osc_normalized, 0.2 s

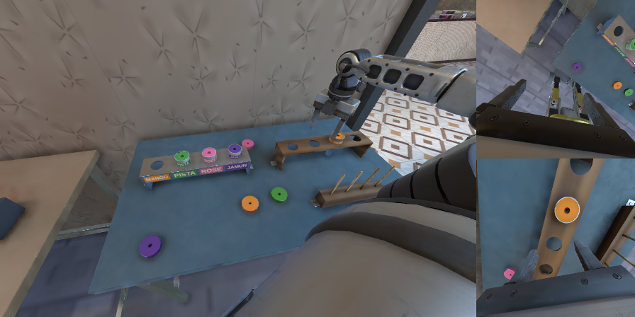R 329 -564 142, 0 1 -100, -99 -10 0, 70. L 357 188 351, 0 0 -100, 0 -100 0, 110. Base. Head -35 46. Camera 106 -46 493, 57 -40 -72, -57 -82 0

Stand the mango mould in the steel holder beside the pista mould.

[-0.105, -0.230, -0.017, 0.000, 0.000, 0.000, -0.28, 0.000, 0.000, 0.000, 0.000, 0.000, 0.000, -1.00, 0.000, 0.000, 0.000, 0.000, 0.000]
